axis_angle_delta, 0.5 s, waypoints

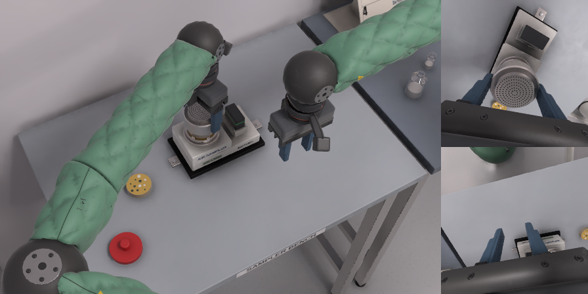R 601 80 193, 0 0 -100, 0 100 0, 40. L 801 179 134, 0 0 -100, -97 -23 0, 77. Camera 116 528 1135, 49 -28 -83, -49 -87 1

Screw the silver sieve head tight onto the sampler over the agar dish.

right position: 0.0 0.0 0.0
left position: 0.1 0.2 -2.7; gripper: 6.7
